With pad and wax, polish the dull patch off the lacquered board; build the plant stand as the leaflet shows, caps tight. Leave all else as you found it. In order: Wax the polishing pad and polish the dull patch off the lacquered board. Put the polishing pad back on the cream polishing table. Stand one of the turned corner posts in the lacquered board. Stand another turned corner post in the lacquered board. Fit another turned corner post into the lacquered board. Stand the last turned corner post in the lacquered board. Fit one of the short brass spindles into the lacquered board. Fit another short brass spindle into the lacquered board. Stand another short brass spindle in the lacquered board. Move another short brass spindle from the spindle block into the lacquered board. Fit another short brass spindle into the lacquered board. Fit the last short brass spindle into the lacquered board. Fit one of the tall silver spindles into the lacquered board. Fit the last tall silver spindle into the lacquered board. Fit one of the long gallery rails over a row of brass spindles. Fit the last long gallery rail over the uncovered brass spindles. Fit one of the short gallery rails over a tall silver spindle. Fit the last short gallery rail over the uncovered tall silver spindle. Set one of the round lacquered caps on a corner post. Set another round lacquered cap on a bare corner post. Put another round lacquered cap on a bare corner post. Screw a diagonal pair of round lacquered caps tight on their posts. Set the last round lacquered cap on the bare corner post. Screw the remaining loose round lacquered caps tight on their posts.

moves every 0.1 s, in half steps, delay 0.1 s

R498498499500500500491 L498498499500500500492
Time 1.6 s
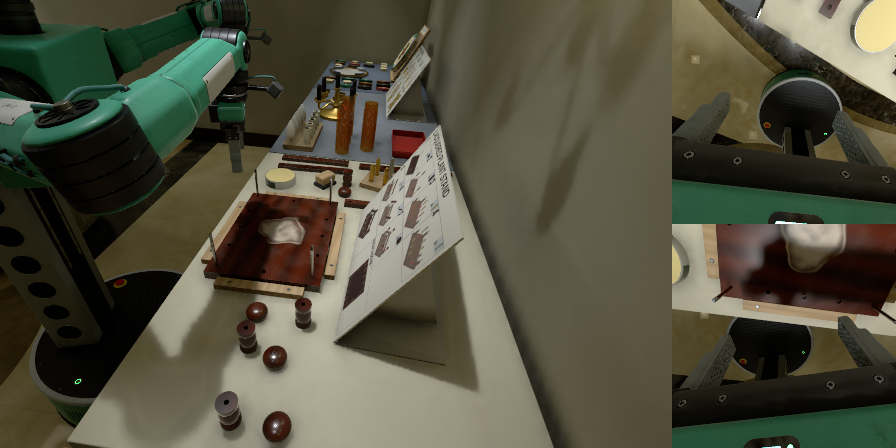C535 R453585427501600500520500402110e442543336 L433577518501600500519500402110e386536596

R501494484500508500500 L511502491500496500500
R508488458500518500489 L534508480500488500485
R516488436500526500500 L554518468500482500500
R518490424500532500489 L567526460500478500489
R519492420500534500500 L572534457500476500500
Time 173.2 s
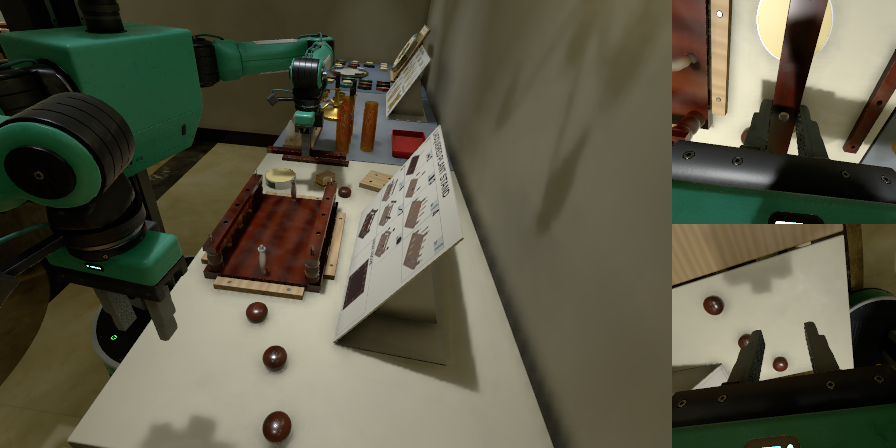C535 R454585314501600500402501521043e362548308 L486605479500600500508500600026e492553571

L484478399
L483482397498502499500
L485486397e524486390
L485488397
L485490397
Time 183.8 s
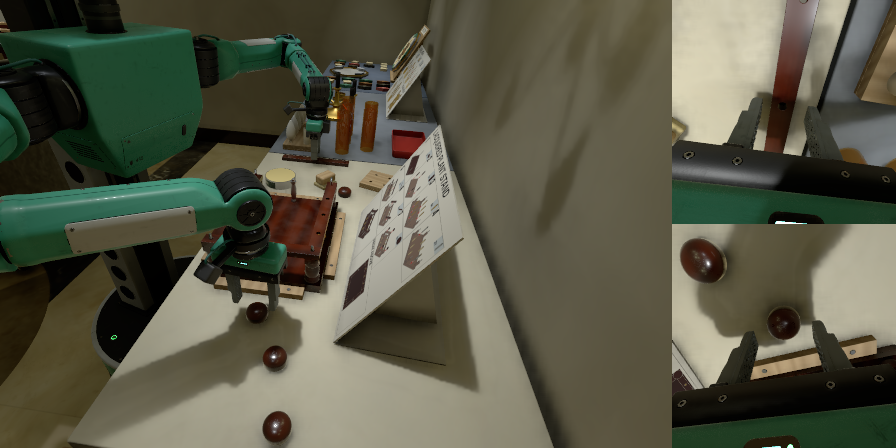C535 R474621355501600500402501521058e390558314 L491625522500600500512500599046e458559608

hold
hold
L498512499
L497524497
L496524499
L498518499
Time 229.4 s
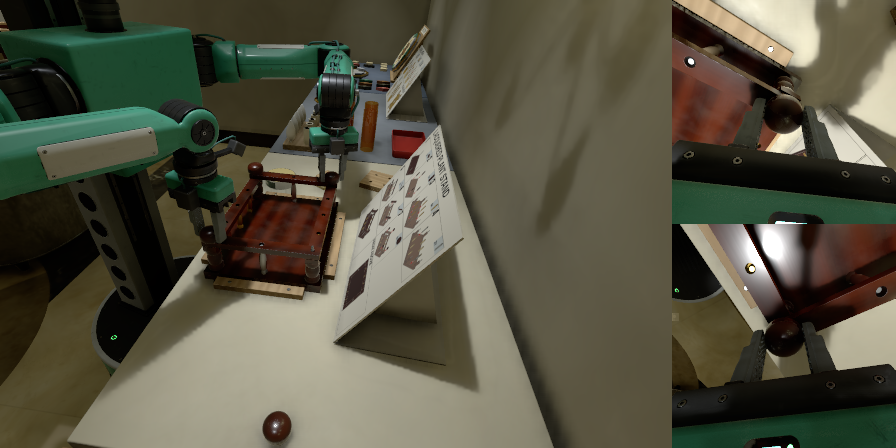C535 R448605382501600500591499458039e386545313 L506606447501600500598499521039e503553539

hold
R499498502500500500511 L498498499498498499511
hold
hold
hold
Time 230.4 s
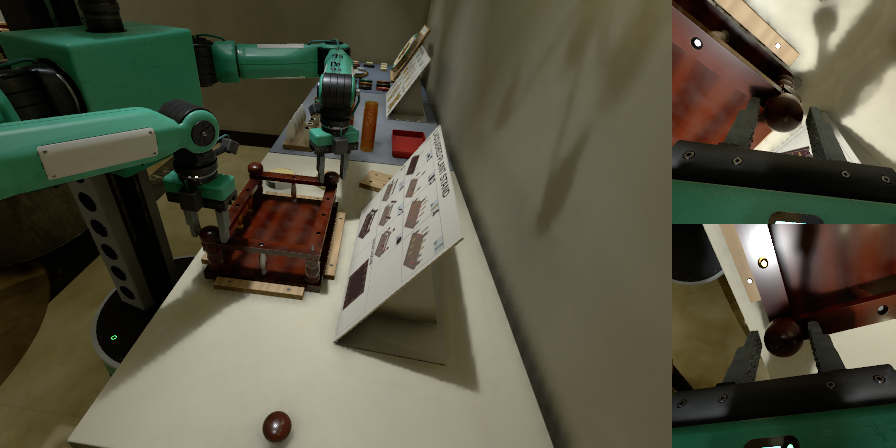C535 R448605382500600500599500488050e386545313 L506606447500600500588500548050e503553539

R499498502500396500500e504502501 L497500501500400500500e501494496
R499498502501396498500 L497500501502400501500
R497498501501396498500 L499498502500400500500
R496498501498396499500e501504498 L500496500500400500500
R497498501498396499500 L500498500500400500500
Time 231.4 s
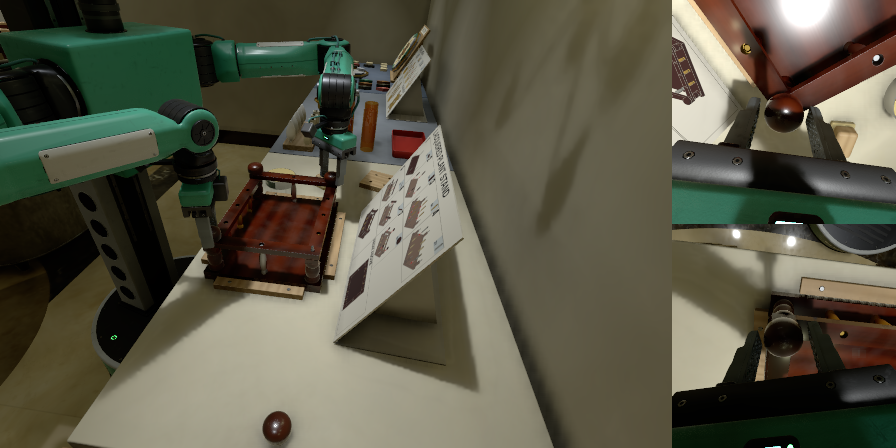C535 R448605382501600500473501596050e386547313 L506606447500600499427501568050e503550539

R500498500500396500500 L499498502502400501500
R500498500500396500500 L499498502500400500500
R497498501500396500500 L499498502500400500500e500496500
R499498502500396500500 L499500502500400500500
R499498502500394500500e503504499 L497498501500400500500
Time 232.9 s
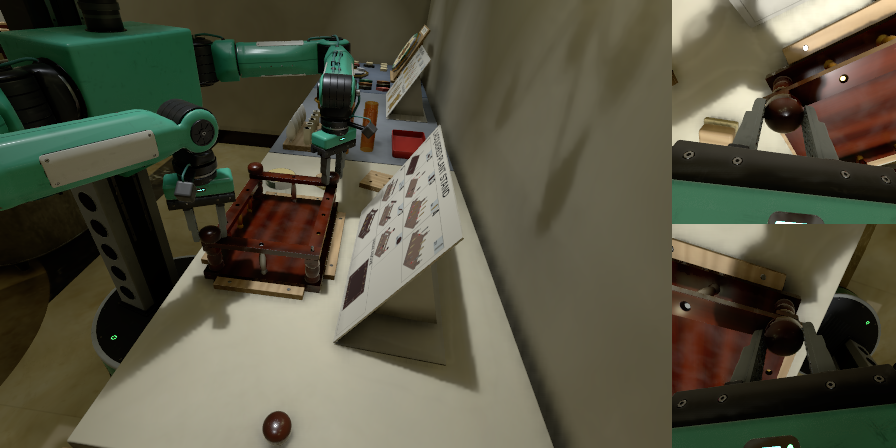C535 R448605382501600499406501466039e386549312 L506606447500600499432500426039e503550539

R497500501500580500500 L499498502501574498500e500498500
R497500501500596500500 L499498502500590500500
R497500501500600500500 L499498502500594500500
R497500501500600500500e502498501 L499498502500594500500
R497500501502600501500 L499498502500594500500
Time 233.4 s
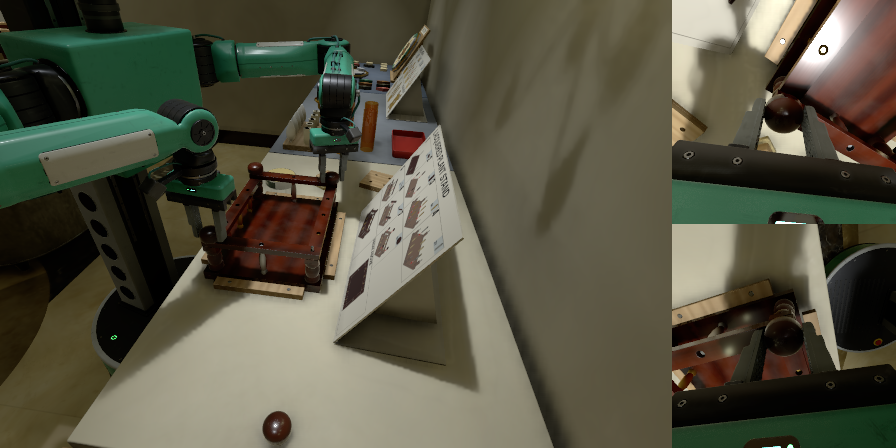C535 R448605382501600499405501532039e386549313 L506606447500600500402500481039e503550539

R497500501502600501500 L499498502500594500500e501502498
R497500503499600502500 L499498504500594500500
R497500503499600502500e506496502 L499498504498594499500
R497500503502600501500 L499498504498596499500
R497500503502598501500e500494500 L499498504500594500500e498500499
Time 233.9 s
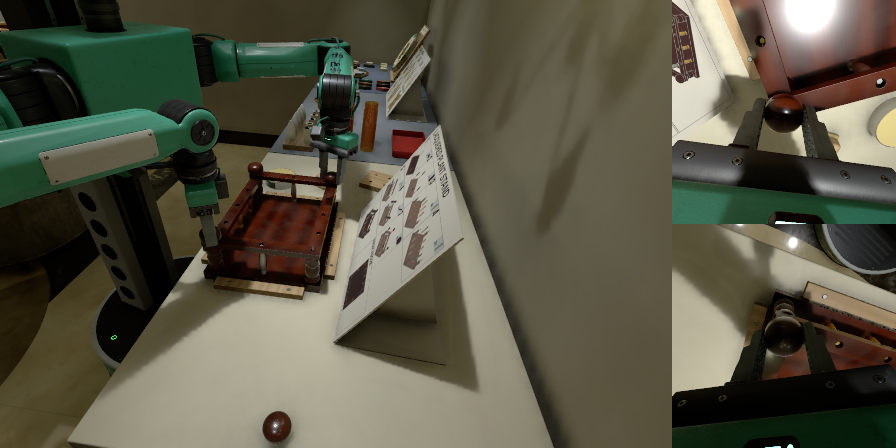C535 R448605382501600499471501596039e386547313 L506606447500600500423500564039e503551539

R497500503500600500500 L499498502501594498500
R499498504499602502500 L499498502499594497500
R499498504501594503500 L499498502498590499500e500502500
R499498502500560500500 L499498504500558500500
R499498502501524498500
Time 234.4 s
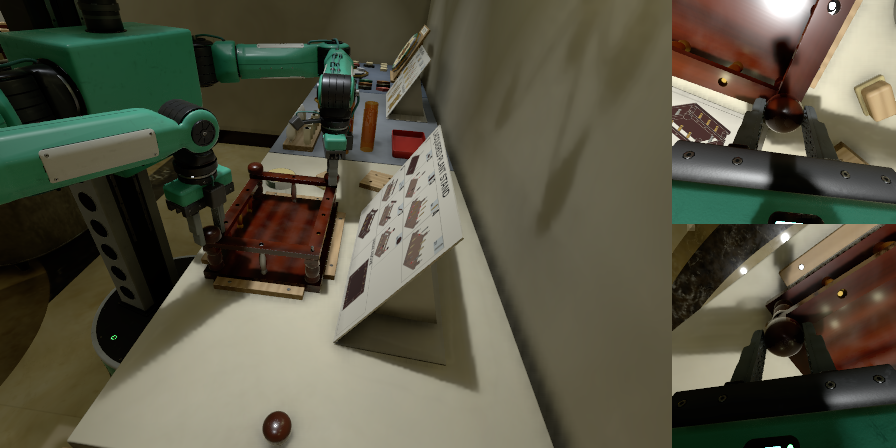C535 R448605382500600500557500582038e386547313 L506606447500600500498500600039e503552539

hold
hold
R499498502500548500500 L499498504500548500500
R499498502500586500515e503490503 L499498504500586500515
R499498502500566500500 L497498503500566500500
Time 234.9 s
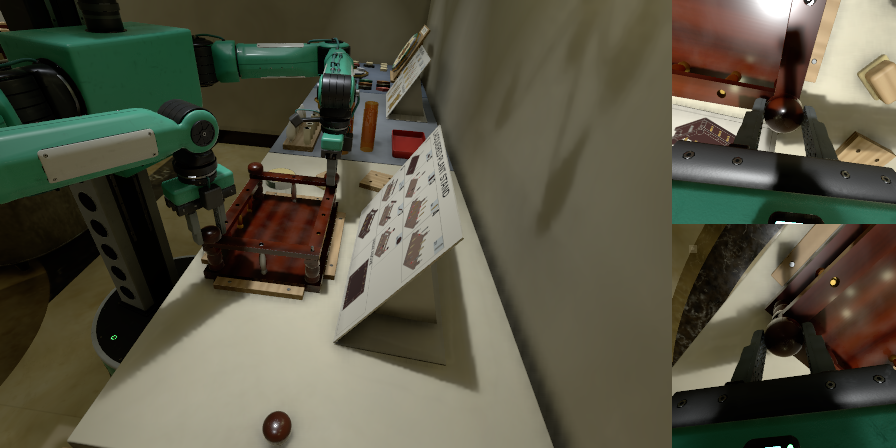C535 R448605382500600500574500568038e386547313 L506606447500600500519500598039e503552539

R499498504500526500500 L497498503500526500500
hold
hold
hold
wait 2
R497494501 L499494502
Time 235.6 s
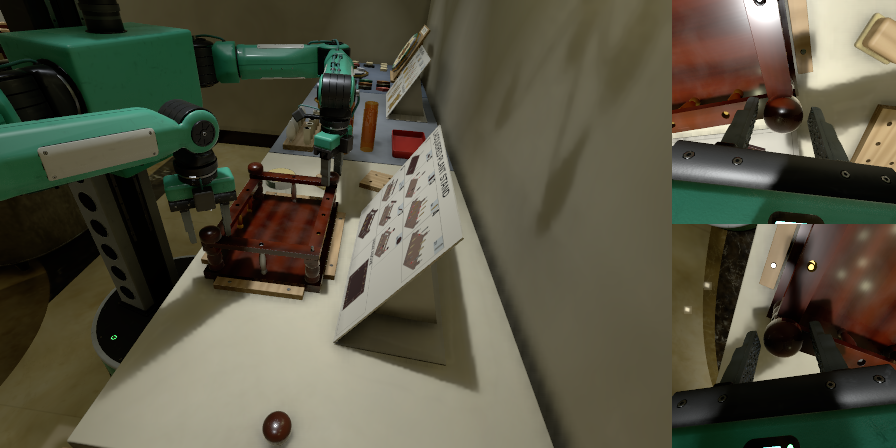C535 R448606382500600500590500543053e386545313 L506606447500600500547500588053e503553539

R499470502 L499468502
R501450496500496500503 L497444501500494500500e499470497
R510462472498472499500 L487450502500468500500e498468499
R522492444498446499504 L476470502500438500500
R533514425500434500500 L472486503500422500500
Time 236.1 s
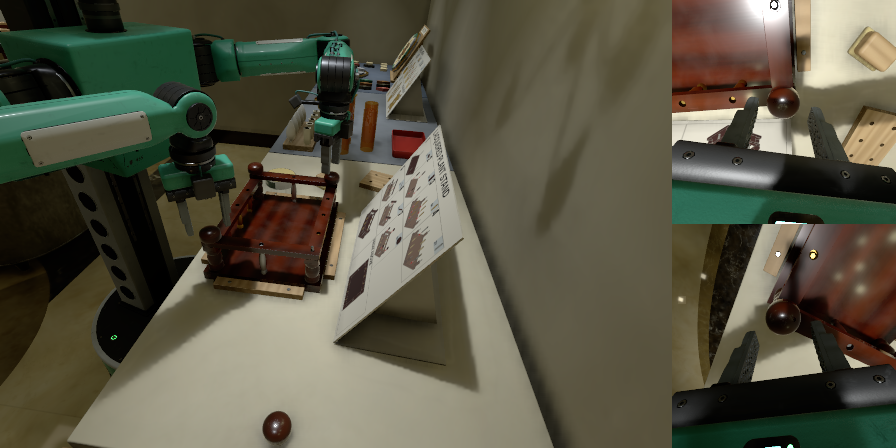C535 R450598378500600499583500556057e384543313 L504597447500600500531500595053e502547539

R540524416500434500500 L473492503500416500500
R542526415500438500500 L473494505500416500500
R542526415499444497503 L473494505500416500500e498484499
R543524418499450497500 L471496505500416500500
R546524416498452499500 L469496504500416500500
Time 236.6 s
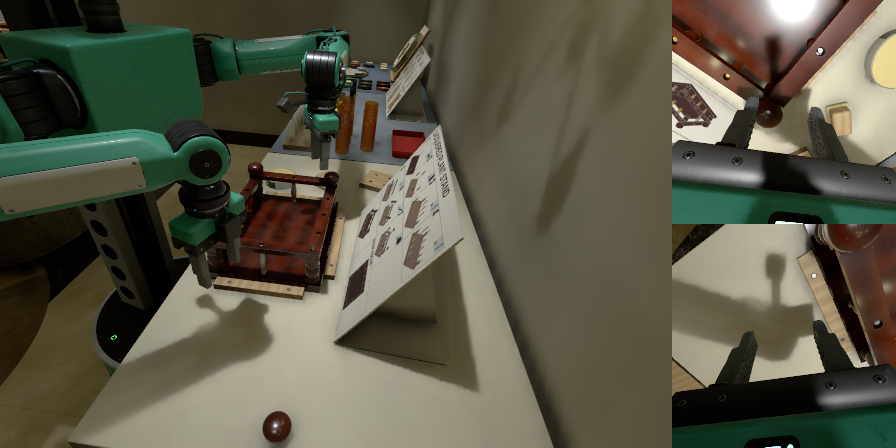C535 R461605355500600500540500592060e379548311 L497596448501600499455501589053e502545540

R548524417498456499500 L471496505502416501500
R548524417498458499500e518504504 L473496505500416500503
R547522419499462497500 L473498505500416500500e498486499
R549522420499466497500 L471496505499416502500
R549522420498470499500 L471496505499418502500
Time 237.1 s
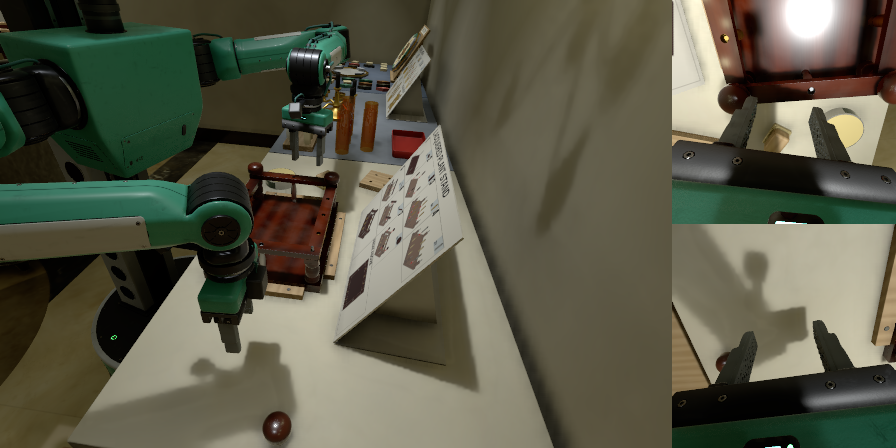C535 R474612332500600500502500600060e382551311 L489595449501600500405501530056e502542540

R549522420498474499500 L471498505500416500500
R547520425498480499500 L470498507500416500500e498486499
R545520431498486499500 L468498506500416500500e498484495
R539518442499492497500 L468498506500416500500e499486497
R530516455 L468498506499418502500e498486499
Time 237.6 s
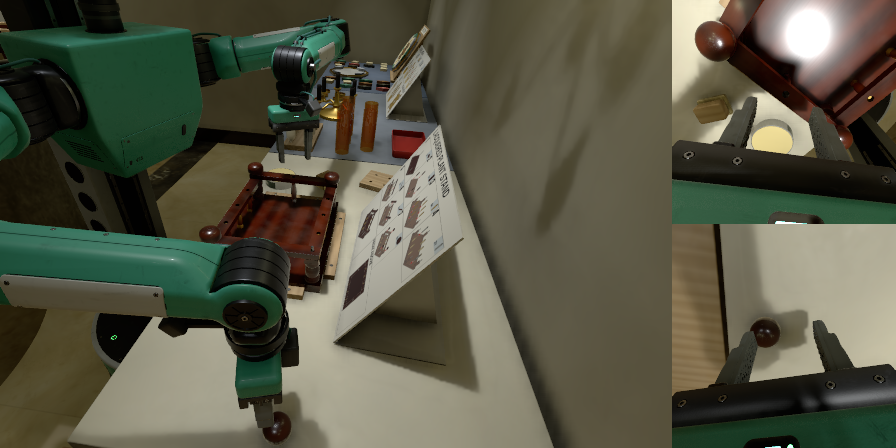C535 R487618311500600500482500598060e393554314 L481595450501600500411501454056e501538539

R517510476 L468498508499416502500
R506500496498500499500 L468498508500416500500
L466498505500416500500
R499496504 L464498506500416500500
L466500507500416500500e496480492
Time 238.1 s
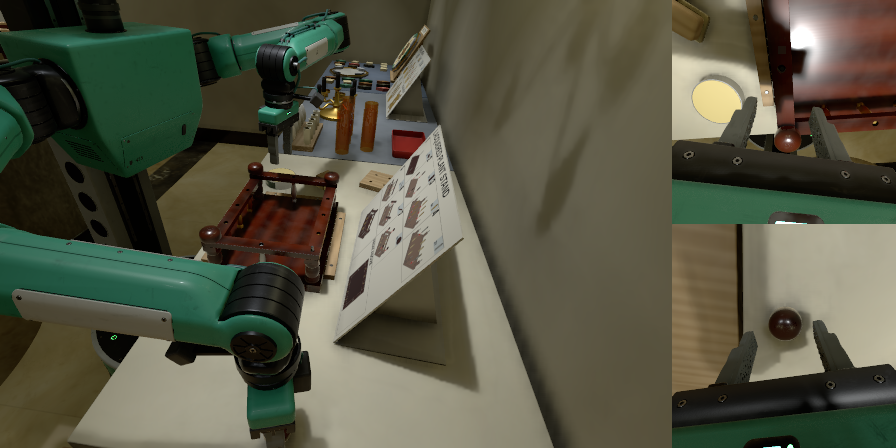C535 R490620306500600500482500598060e397556316 L473595451501600500470500405056e500534538

L464500506500416500500e495476490
L459500507500416500500e496478488
L455502508500418500500e498482489
L451508508500434500500e499486485
L451512508500454500500e500492481
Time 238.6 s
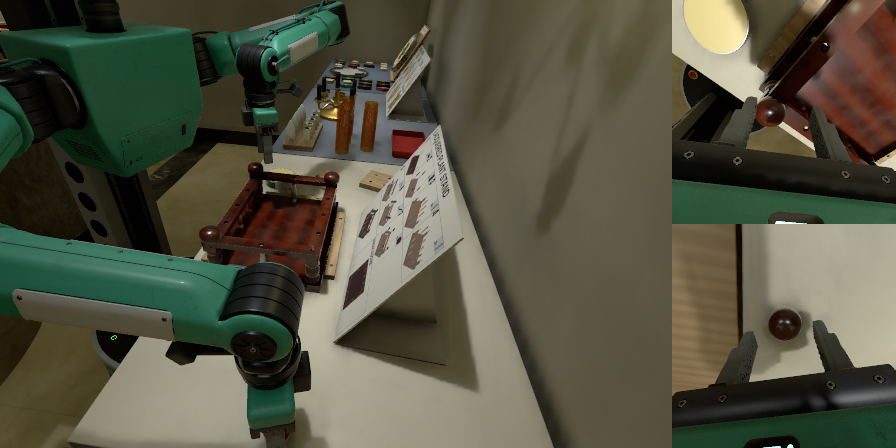C535 R490621306500600500482500598060e397556316 L462596452501600500545500411056e499527535

L466508505500476500500e501496485
L488502504
hold
hold
R499520504
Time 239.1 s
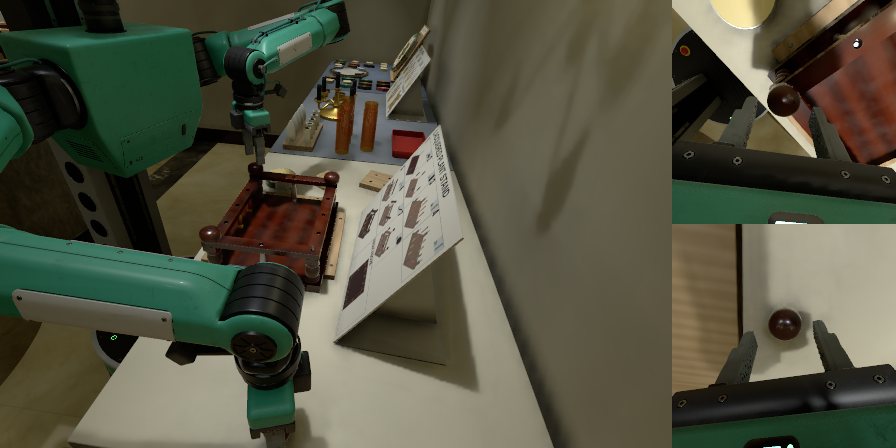C535 R490621306500600500482500598060e397556316 L457597453501600500558500418056e499526532

R499542504
R497540503
R499522504500500500460
R499508504500500500460
R499500504500500500460
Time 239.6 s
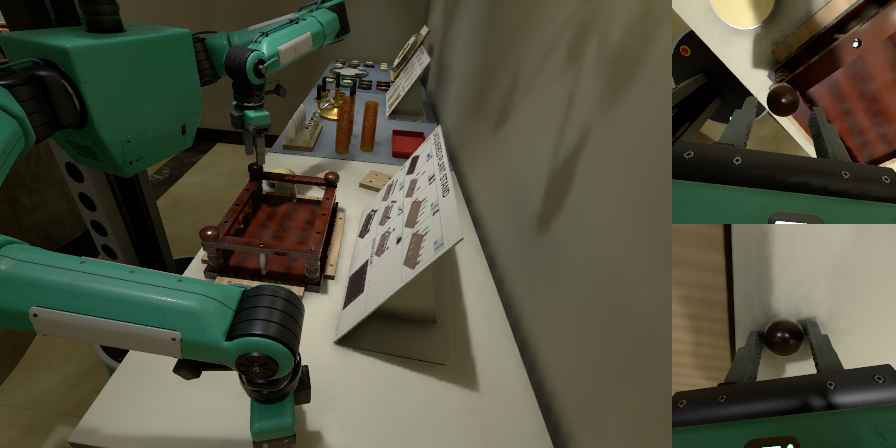C535 R490629307500600500482500598039e398559316 L457597453501600500558500418056e499526532

R497500501500500500490
R499496504500496500490
R500480517500476500490
R503464533498452499500
R503458546498432499500
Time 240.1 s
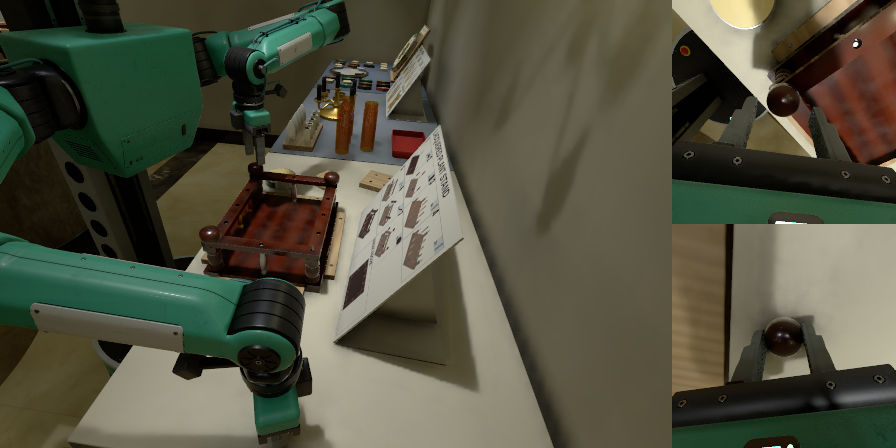C535 R490626309500600500469500595038e398559316 L457597453501600500558500418056e499526532

R503462552500422500500
R504468554502420501500
R504470554501420503500
R506470555500418500500e514482507
R506470557500418500500e516482508
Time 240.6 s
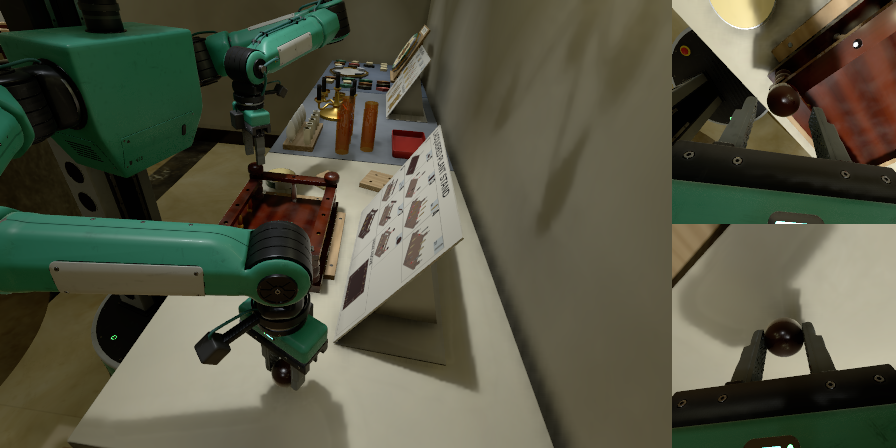C535 R492618322500600500413500550038e398556317 L457597453501600500558500418056e499526532

R503470558500418500500
R505470559500418500500
R506472557500420500500
R506474557500420500500
R506472561500418500500
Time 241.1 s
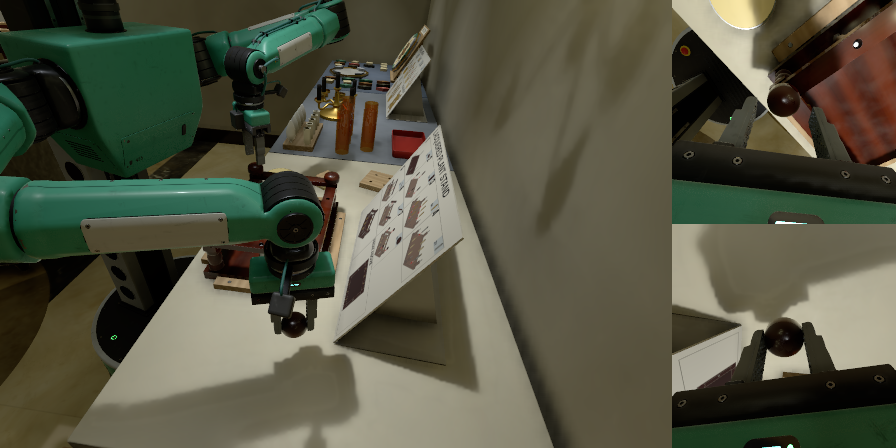C535 R493610338501600500403501475038e401552318 L457597453501600500558500418056e499526532

R506472561499418502500
R506472561499420502500
R507472566500420500500e526488516
R506474568500418500500e529486519
R507474572500418500500e535486523
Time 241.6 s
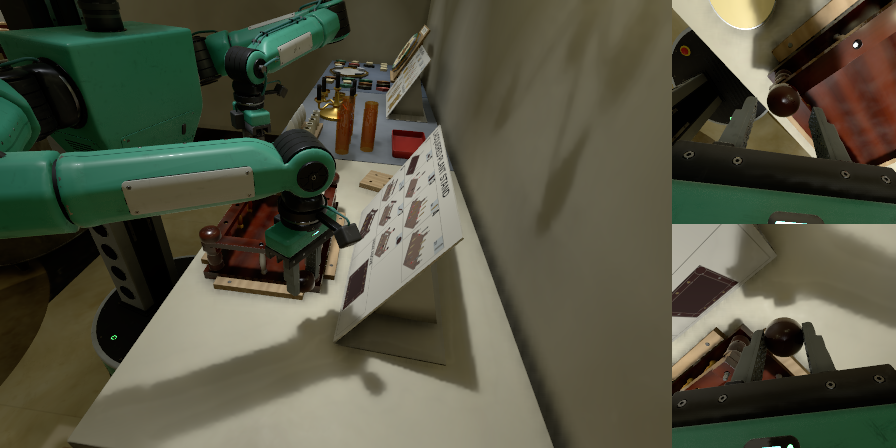C535 R496603354501600499448500415038e407549321 L457597453501600500558500418056e499526532

R507476577500422500500
R508476579500430500500
R505494570500454500500
R504506556502478501500
R501506532
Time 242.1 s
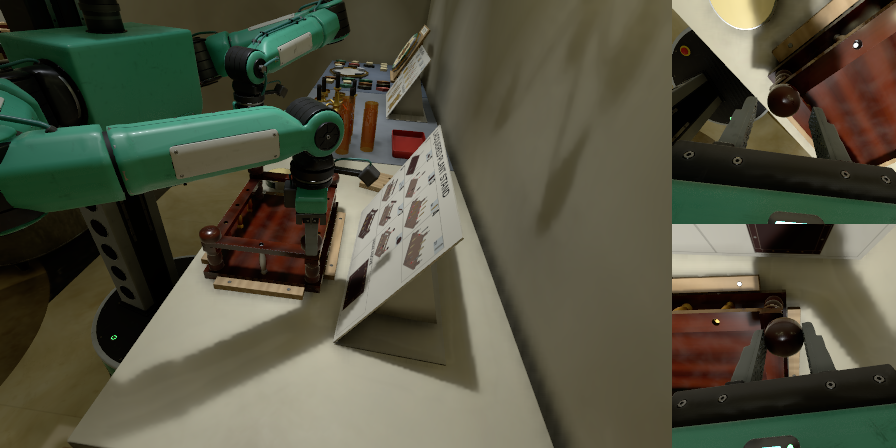C535 R498600374501600499505499400038e415547327 L457597453501600500558500418056e499526532

hold
hold
hold
hold
R497504501 L497510501
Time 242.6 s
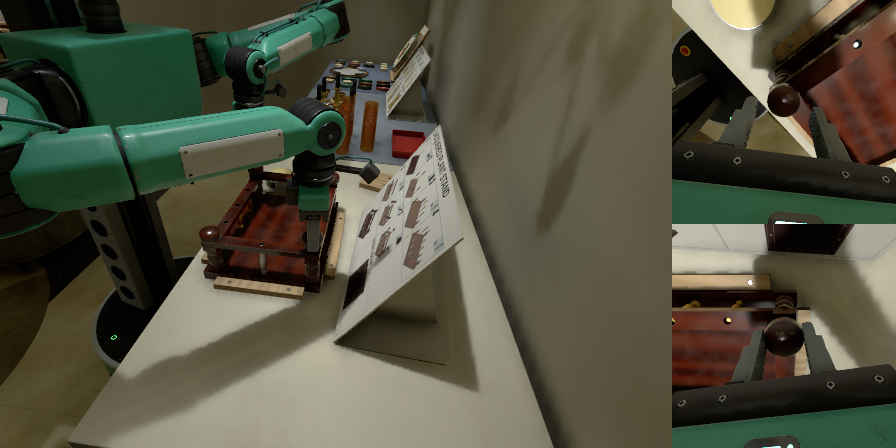C535 R498600376500600500506500400038e417547329 L457597453501600500558500418056e499526532

R497508501 L497520501
R498510499 L498524499
R498508499 L500524500
R497508501 L499522502
R497508501 L497520503
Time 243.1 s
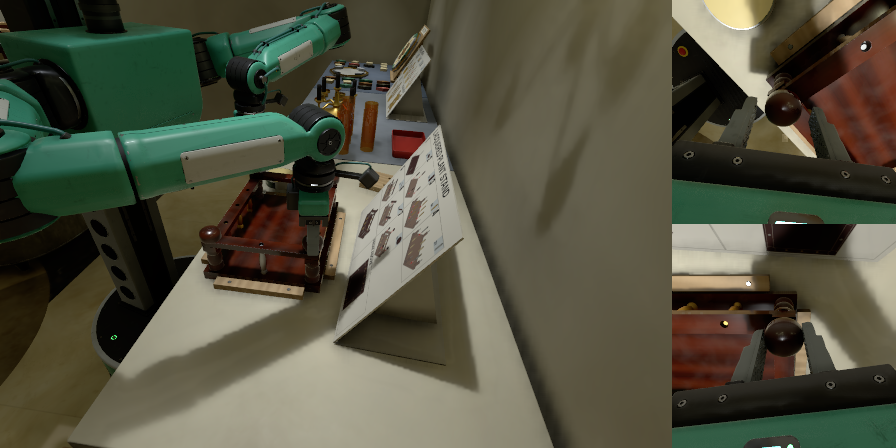C535 R498603376500600500506500400038e417548328 L457603453501600500558500418056e500529531

R497506501 L497514501
hold
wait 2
R499498502
hold
R499502502
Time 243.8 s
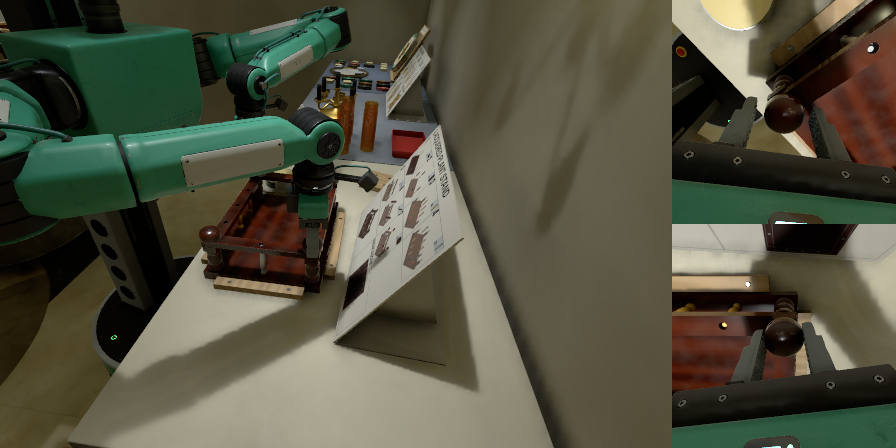C535 R498604376500600500506500400038e417549328 L457605453501600500558500418056e500531531

R497504501 L499498502498500499460
L499498502498500499460
R497504501 L497498501500500500460
L497498501500500500490
R497504501498508499500 L497498501500508500490
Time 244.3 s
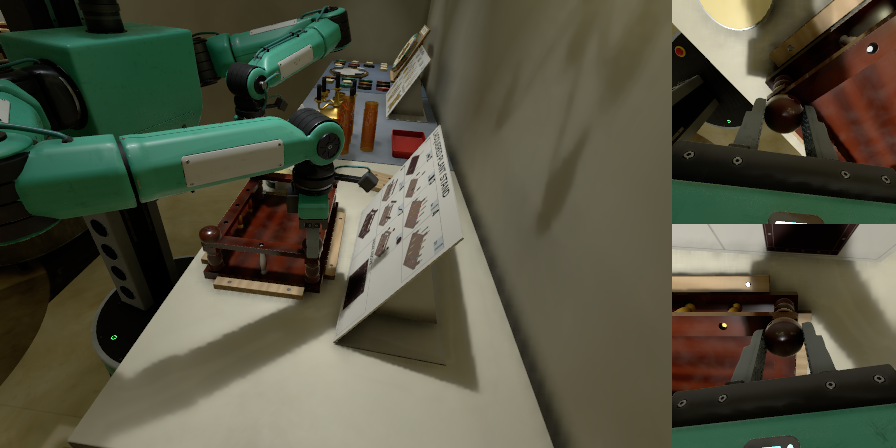C535 R498604376500600500506500400038e417549328 L457605453501600500558499418038e500531531

R498504499498544499500 L497498501500546500490
R498504499500582500500 L497498501500586500500e503510503
R497504501500600500500 L497498501500604500500
R497504501500606500500e505496504 L497498501502608501500
R497504501500606500500 L497498501502608501500
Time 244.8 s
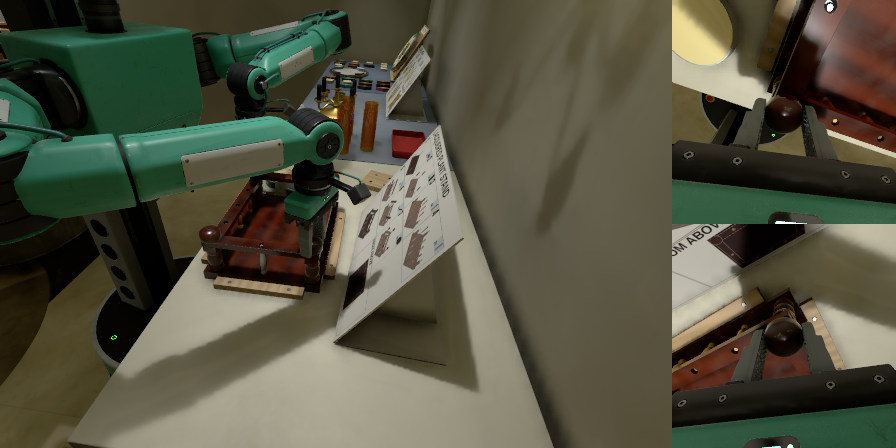C535 R498604376501600500448500415038e417549328 L457605453501600499498499400038e501533531

R497504501500606500500 L497498501500608500500e504516501
R497504501500608500500 L497498501500610500500
R497504501500606500500 L497498501502610501500
R497504501500606500500 L499498502502608501500e502510501
R497504501500606500500e503494503 L499500502500608500500
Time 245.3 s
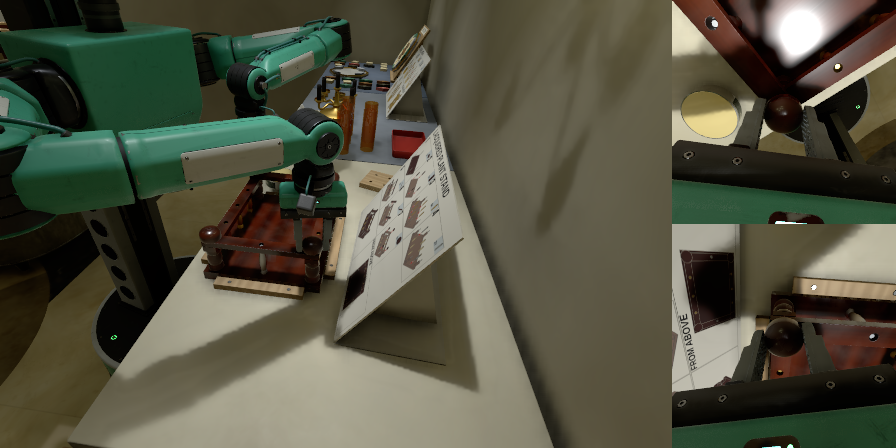C535 R498604376500600500400500497038e417548328 L457605452500600499414500449038e502537531

R497504501500606500500 L499500502500608500500
R499504502500606500500 L499500502500608500500
R499504502500606500500 L499500504500608500500
R499504502500606500500 L499500502500608500500e502510501
R499504502500608500500 L499500502500608500500
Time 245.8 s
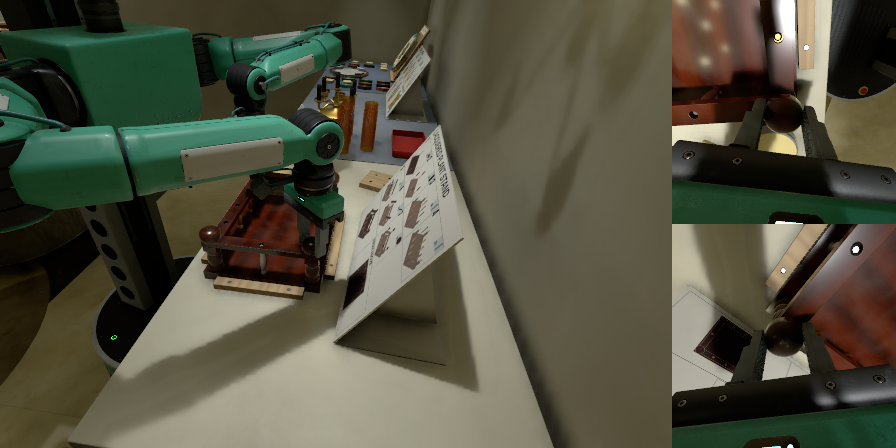C535 R498604376500600500442500581038e417546329 L456605452500600500411500546038e502541531

R499504502501608498500e503494503 L499500502500608500500
R499504502500606500500 L499500502500608500500
R499504502500606500500 L499500502500608500500e502512501
R499504502500606500500 L499500502500608500500
R499504502500606500500 L499500502500608500500
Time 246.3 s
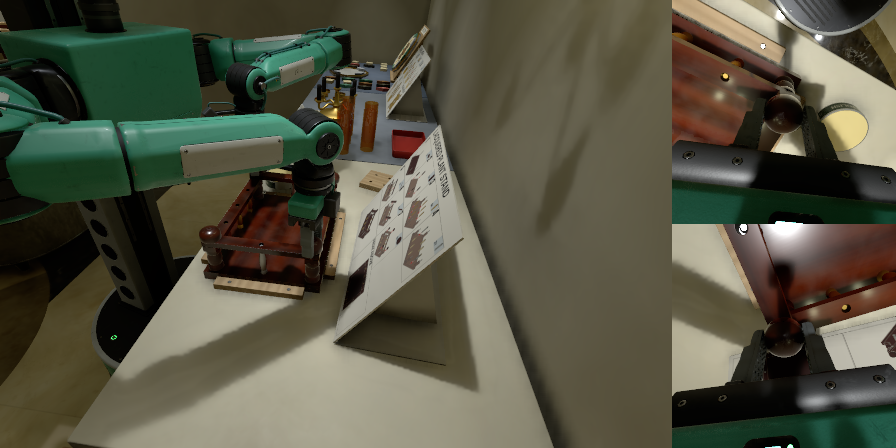C535 R498604376500600500537500593038e417544329 L456606453500600500493500600038e503543531

R499504502500606500500 L499500502500608500500e501508503
R500502500500606500500e501492503 L499500502500608500500
R500502500500606500500 L499500502500608500500
R500502500500606500500 L499500502500608500500
R500502500501606498500 L499500502500608500500
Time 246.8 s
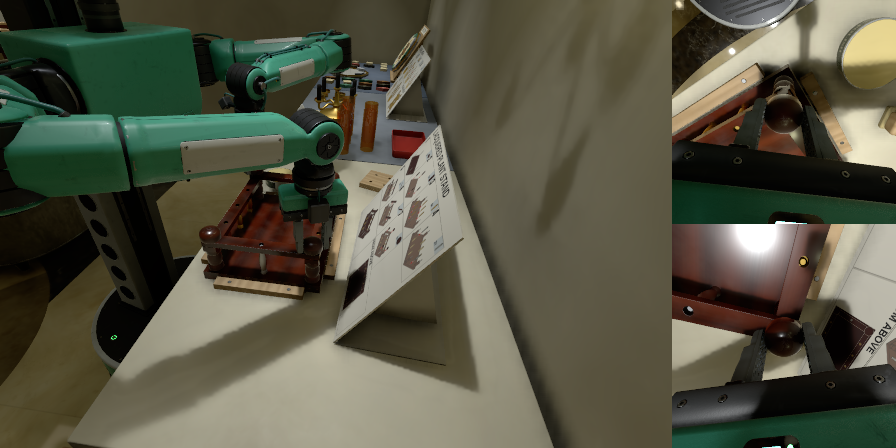C535 R498604376500600500598500521038e417542329 L456606453501600500581499559038e503545531

R500502500501606498500e503492503 L499500502499608502500e500508506
R500502500500606500500 L499500502499608502500
R500502500500600500500 L497498501500600500500
R500502500500564500500 L497498501500562500500
L497498501499522502500
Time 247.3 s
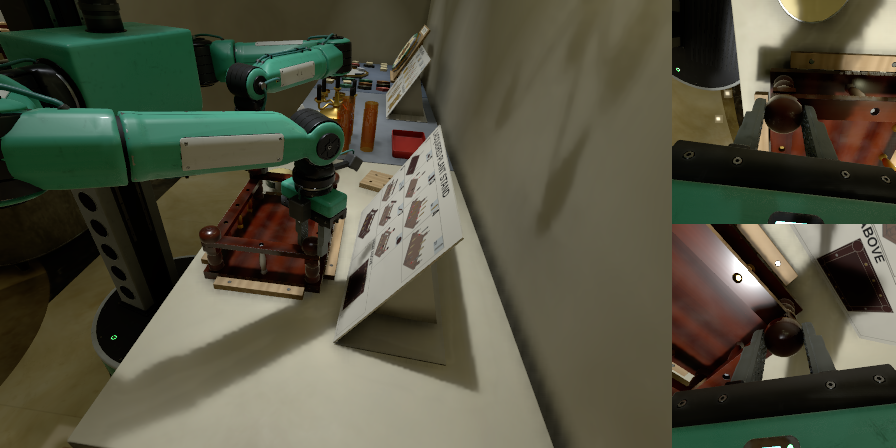C535 R498604376500600500576500435038e417540330 L457606453501600500595499469038e503548531

hold
hold
R500502500500502500512 L497498501500500500512
hold
hold
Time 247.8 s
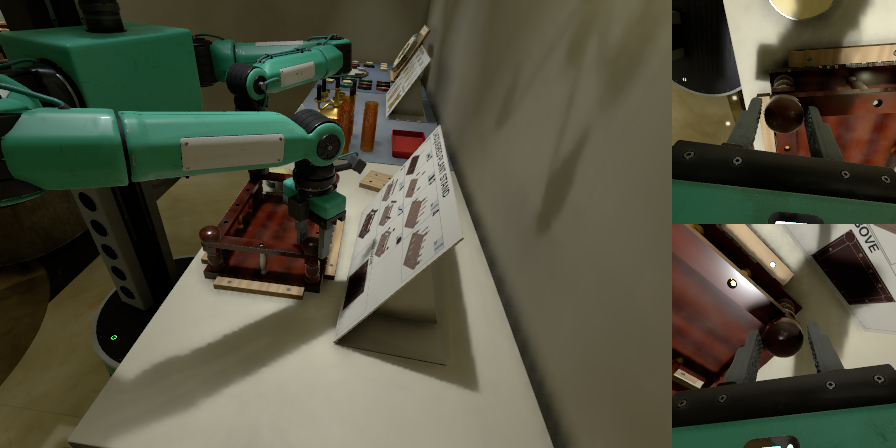C535 R498605376500600500572500431050e417540330 L456606453501600500593499464050e503549531

R497498501
R497498501501492498500 L497500501500492500500
R497498501500452500500 L497500501500454500500e499492502
R497498501498412499500 L498500499500412500500
R497498501498394499500e504506501 L498498499500394500500
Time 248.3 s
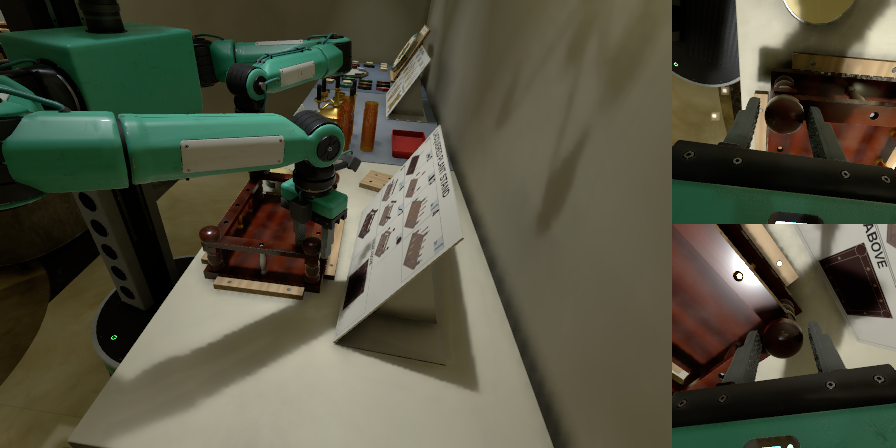C535 R498605376500600500587500451050e417541330 L456606453501600500599499488050e503548531

R497498501500390500500 L497498501500390500500
R497498503500388500500 L497498501500388500500
R497498501500390500500 L497500501500390500500
R498496499500390500500 L498500499500390500500e498488499
R497498501500390500500 L498498499500390500500
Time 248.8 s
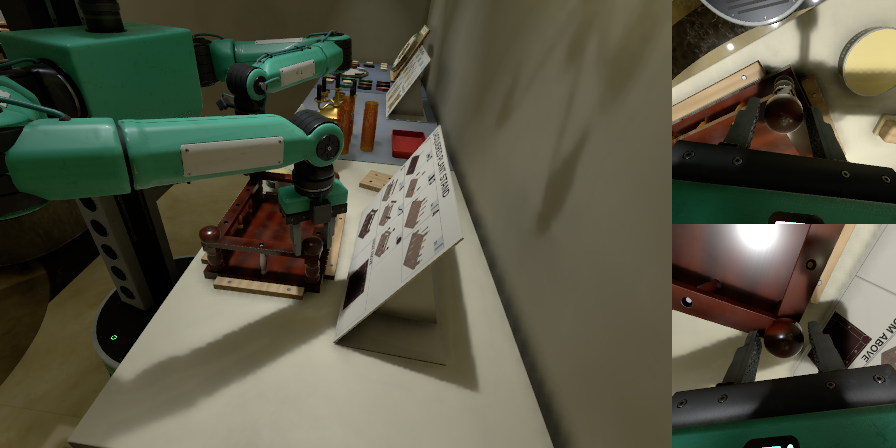C535 R498605376500600500587500550050e417543329 L456606453500600500561500579050e503546531

R497498501500390500500e502506501 L498498499500390500500
R497498501500388500500 L497498501500388500500
R499498502500388500500 L499498502500388500500
R497500501500388500500 L500498500500388500500
R497498501501390498500e502504501 L500500500500390500500e497488497
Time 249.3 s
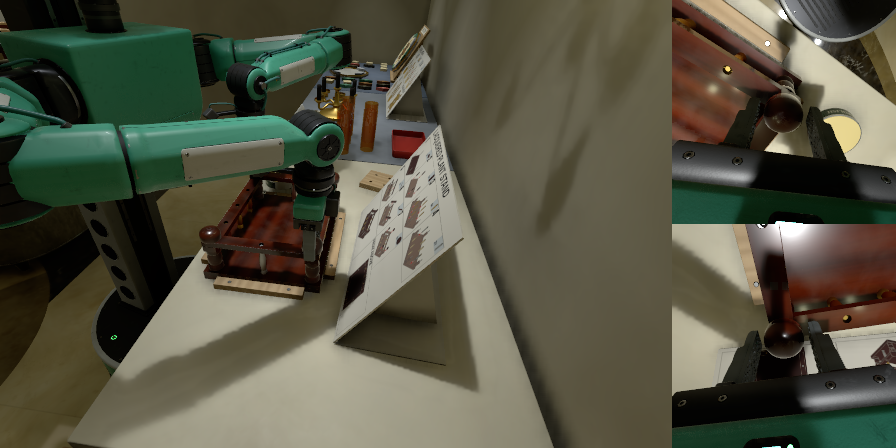C535 R498605376500600500500500600050e417545329 L456606453500600499462501592050e503543531

R498498499501390498500 L498500499500390500500
R498496499498388499500 L497498501500388500500
R499498502498390499500 L499498502500390500500e497486501
R499498502500390500500 L501498503500390500500
R497498501500388500500 L500498500500388500500
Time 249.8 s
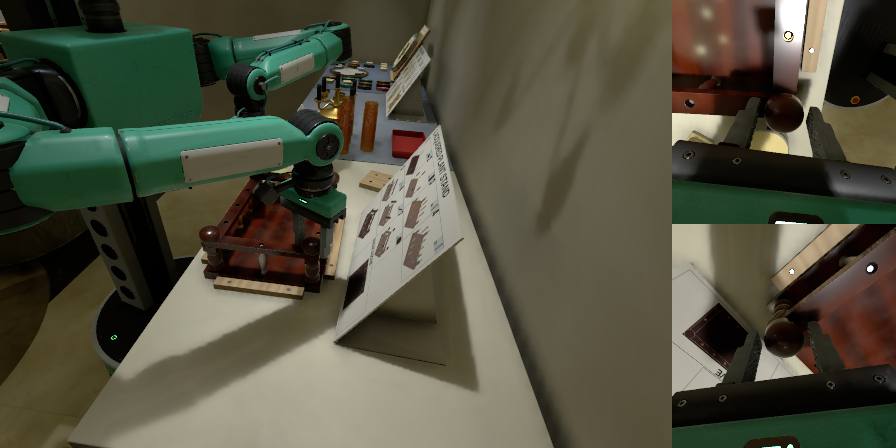C535 R498605376501600499414501551050e417546328 L456606453501600499401501514050e502539531

R498498499500388500500 L500498500500388500500
R499498502500390500500e507504505 L499498502500390500500
R499496502500390500500 L499498504500390500500e497488501
R499496502500390500500 L499498504500390500500
R498498499498390499500 L497500501500390500500e497484501
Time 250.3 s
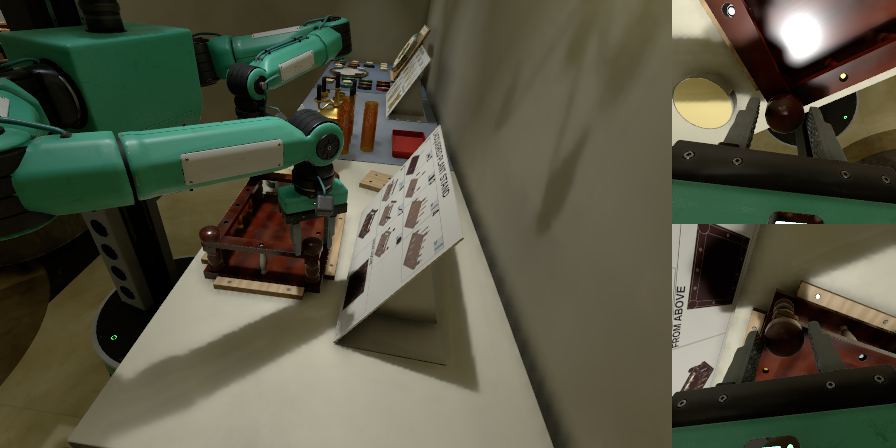C535 R498604376501600500413501451050e417548328 L457605453501600500439500421050e502536531

R499500502498390499500 L497500501500390500500
R499498502500388500500 L499498502500390500500
R499498502500388500500 L499498502498388499500
R499498502500390500500e505500504 L497498501498388499500e497486501
R499496504498398499500 L497498501500398500500
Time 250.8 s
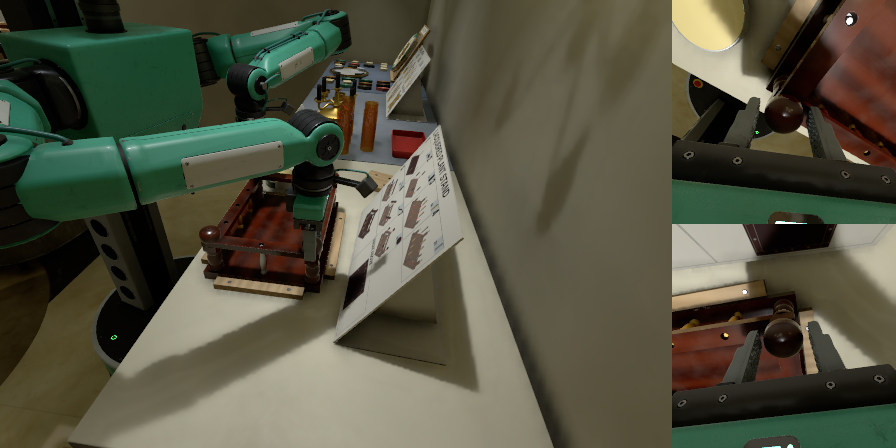C535 R498605376501600500499500400050e417550328 L457606453501600500538499407050e501533531

R499496502498436499500 L497500503500436500500
R497500501500476500500 L497500501500476500500
hold
R497498501500500500460 L499498502500502500460
R497496501500502500460 L497498501500502500460
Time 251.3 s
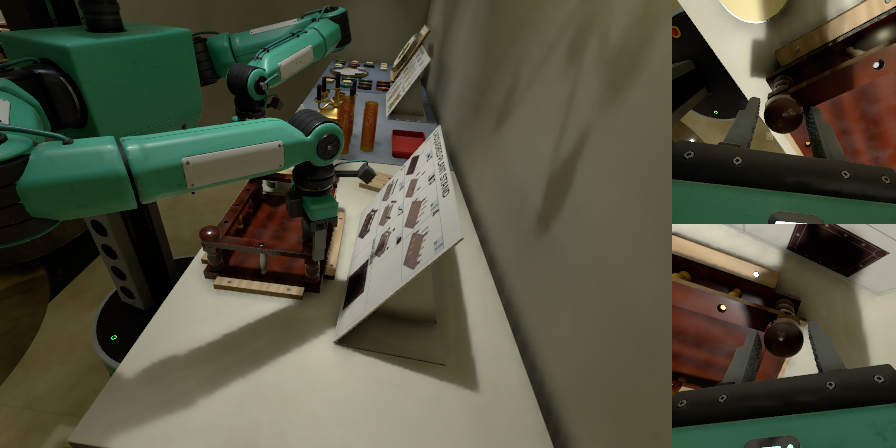C535 R498605376501600500538500407050e417550328 L457606453500600500570500429050e500531531

R499496502500502500460 L497498501500500500460
R500496500500500500490 L497498501500500500490
R500496500500508500490 L497498501500508500490
R500496500500546500490 L497498501500546500490
R498496499500588500500 L498498499500588500500e504514501
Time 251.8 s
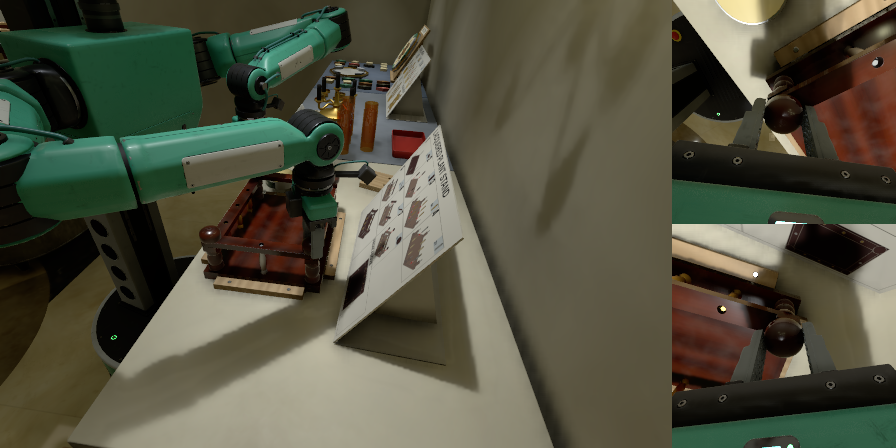C535 R498605376501600500531500405038e417550328 L457606453500600500565500424039e500531531

R498496499500608500500 L497498501500608500500
R498496499500612500500 L497498501500612500500e503514503
R497496501500612500500e503492503 L497498501500610500500
R497496501500612500500 L497498501500612500500
R497496501500610500500 L497498501500612500500
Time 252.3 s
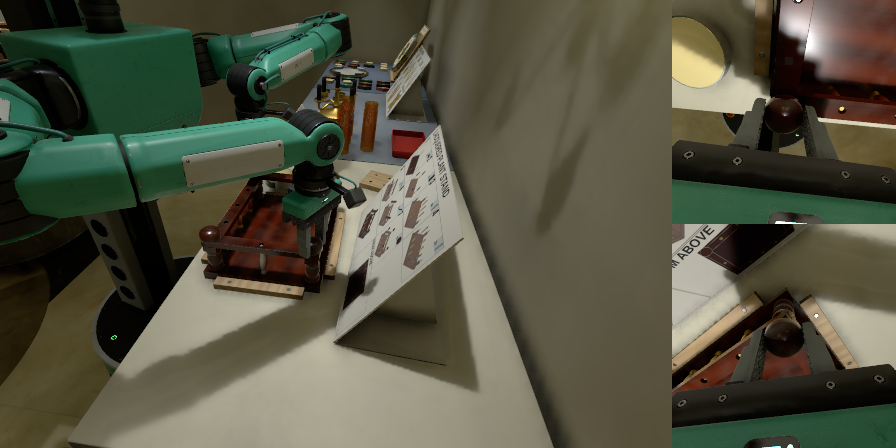C535 R498605376500600500436500423038e417549328 L457606452501600500471500404039e501534531

R497496501500610500500 L497498501500610500500e503514503
R497496501500612500500 L497498501500610500500
R497496501500612500500e503492503 L497498503500612500500
R497496501500612500500 L497498503500612500500
R497498501501612498500 L499498504502610501500
